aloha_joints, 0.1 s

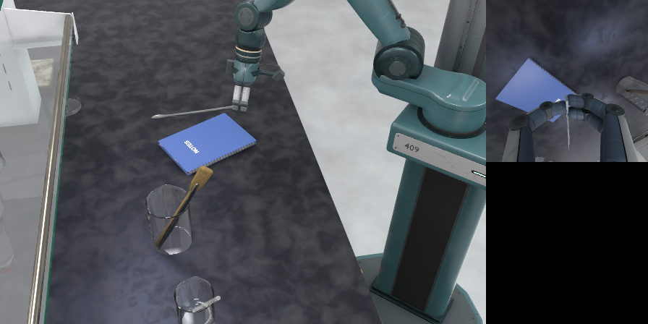R joints 89 -19 28 108 23 42 -115, 233 -439 1001, 27 2 -96, 85 47 25, 0, tips 0 -6 107, 10 6 108, -10 6 109. Torso joints 749. Camera 1135 212 1818, -61 -44 -66, -58 82 0
[1.553, -0.332, 0.486, 1.886, 0.395, 0.736, -2.006, 0.00, 0.000, -0.006, 0.107, 0.010, 0.006, 0.108, -0.010, 0.006, 0.109, 0.749]

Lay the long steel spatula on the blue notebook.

[1.602, -0.343, 0.547, 1.930, 0.337, 0.574, -2.150, 0.00, 0.000, -0.001, 0.103, 0.010, 0.000, 0.105, -0.010, 0.001, 0.106, 0.749]
